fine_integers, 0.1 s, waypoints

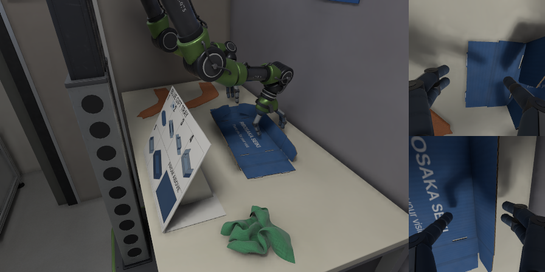R 530 -101 51, 24 -2 -97, 97 -6 24, 83, tips 0 -51 145, 12 50 146, -12 49 146. L 502 225 61, 1 -16 -99, -9 -98 16, 92, tips 0 55 146, 12 -54 147, -12 -54 147. Base. Camera -3 -937 625, 24 81 -53, 95 -30 -4
52969,-10143,5054,21474,20247,2472,8313,0,-5062,14549,1152,5028,14645,-1151,4894,14636,50162,22459,6120,29766,-1391,230,9178,0,5460,14567,1151,-5419,14682,-1152,-5435,14683,0,0,0

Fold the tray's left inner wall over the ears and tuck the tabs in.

53602,-10134,4854,21655,20047,2413,6873,0,-4281,14549,1151,4292,14641,-1151,4066,14635,49711,23022,7120,28633,-1384,724,5773,0,3594,14565,1151,-3604,14679,-1151,-3620,14680,3,-69,0
